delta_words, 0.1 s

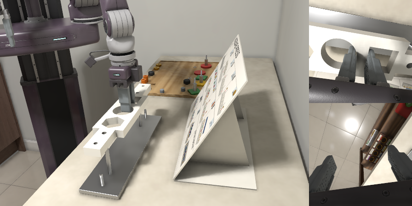R -448 154 753, 0 100 0, 94 0 35, 94. L -93 337 714, 1 100 0, 28 0 96, 19. Base. Camera 465, -2 42 91, 100 6 0

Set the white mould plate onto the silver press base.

R right 0 tipaway 0 L down 1 tipaway 0 close 19 B500500500
